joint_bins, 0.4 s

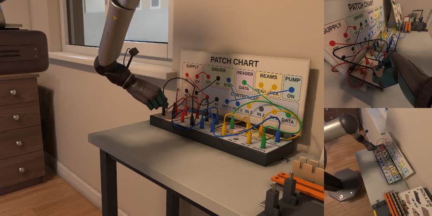R joints 4 79 37 96 57 -79 26, 594 86 75, 67 6 -74, 9 -100 1, 9, tips 15 30 125, 16 64 126, 7 44 67, -10 41 59, -22 40 53. Torso joints 777. Base. Camera -98 -701 332, 64 73 -25, 75 -66 1

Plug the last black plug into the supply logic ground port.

128 127 128 130 129 128 128 18 128 130 128 128 126 128 128 126 132 128 128 129 127 128 129 128 128 128 128
